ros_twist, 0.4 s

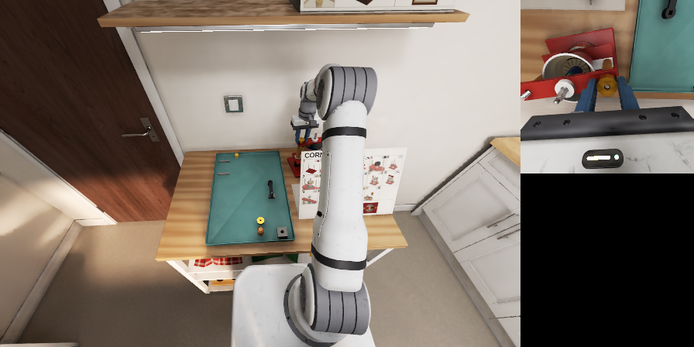R 692 -69 1058, 0 0 -100, -13 99 0, 31. Base. Head -2 50. Camera 1 147 1638, 65 -2 -76, -4 -100 0

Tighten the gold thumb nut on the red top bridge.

twist: {linear: {x: 0.000, y: 0.000, z: 0.000}, angular: {x: 0.00, y: 0.00, z: -0.01}}
gripper: {position: 0.046}
cmd_vel: {linear: {x: 0.000, y: 0.000}, angular: {z: 0.000}}
head: {pan: 0.00, tilt: 0.00}
